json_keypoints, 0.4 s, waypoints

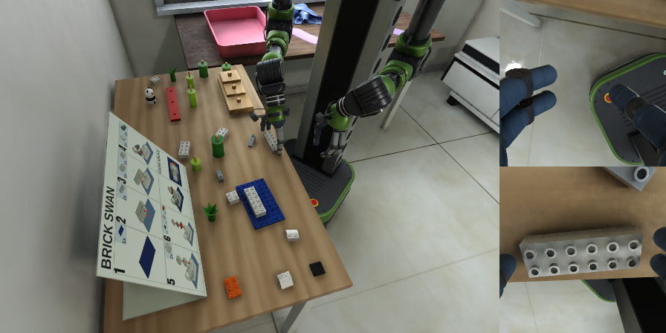R 367 -32 777, -1 -2 -100, -55 -84 2, 111, tips 0 -64 145, 12 64 147, -12 63 147. L 347 143 830, 27 -8 -96, -52 -85 -8, 42, tips 0 30 146, 12 -29 147, -12 -29 147. Base. Camera 995 325 1464, -53 -38 -76, -61 80 2
{"right": {"points": [367.5, -29.3, 896.8, 402.6, 23.0, 775.5, 330.7, -86.2, 778.1], "thumb": [0.0, -64.4, 145.4], "index": [11.5, 63.6, 147.0], "middle": [-11.5, 63.5, 146.8]}, "left": {"points": [314.7, 152.5, 945.3, 331.1, 116.6, 827.8, 363.3, 169.4, 832.5], "thumb": [0.0, 30.2, 145.6], "index": [11.5, -28.9, 146.7], "middle": [-11.5, -29.1, 146.6]}, "base": [0.0, 0.0, 0.000]}

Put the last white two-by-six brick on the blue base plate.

{"right": {"points": [367.9, -29.7, 891.6, 402.6, 23.5, 770.6, 330.6, -85.8, 772.6], "index": [11.5, 63.9, 147.0], "middle": [-11.5, 63.7, 146.8]}, "left": {"points": [314.0, 153.2, 945.2, 330.3, 117.1, 827.7, 362.6, 170.3, 832.5], "thumb": [0.0, 30.3, 145.6], "index": [11.5, -29.1, 146.5], "middle": [-11.5, -28.8, 146.6]}, "base": [0.1, 0.5, 0.000]}
